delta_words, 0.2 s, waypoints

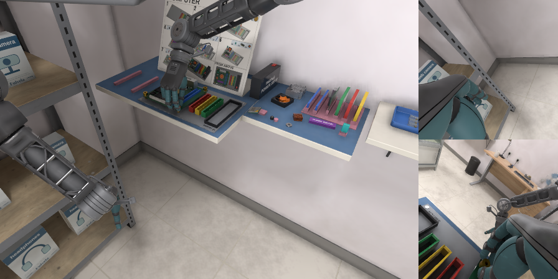R -103 452 719, -1 100 0, -41 0 -91, 12, tips 15 32 124, 24 59 125, 6 59 125, -10 40 66. L -307 732 498, 0 100 -1, 34 -1 -94, 96, tips 15 12 123, 21 -106 124, 4 -106 125, -13 -107 122. Camera 1364, 0 64 77, 100 0 0

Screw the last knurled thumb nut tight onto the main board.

R down 1 cw 18 close 12t501517494i499494497m500495496r500500497 L right 1 tipaway 0
